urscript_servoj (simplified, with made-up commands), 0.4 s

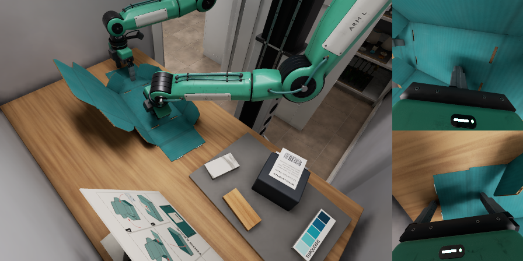R joints -10 11 15 92 15 -85 -13, 375 -422 14, 1 3 -100, 4 100 3, 110. L joints 19 -2 -55 66 35 -62 36, 428 -150 15, -6 -44 -90, 13 89 -44, 0. Torso joints 903. Base. Camera 736 354 642, -46 -42 -78, -72 69 6
right: servoj([-0.1771, 0.1951, 0.2648, 1.6013, 0.2666, -1.4830, -0.2221])
right: rq_move(0)
left: servoj([0.3301, -0.0419, -0.9599, 1.1512, 0.6161, -1.0889, 0.6226])
left: rq_move(255)
set_torso([0.903])
set_base([0.000, 0.000, 0.0000])

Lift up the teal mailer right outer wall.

right: servoj([-0.1712, 0.1782, 0.2513, 1.6115, 0.2657, -1.4947, -0.2111])
left: servoj([0.3267, -0.0538, -0.9656, 1.0974, 0.6151, -1.0674, 0.6101])
left: rq_move(254)
set_torso([0.901])
set_base([0.000, 0.000, -0.0002])
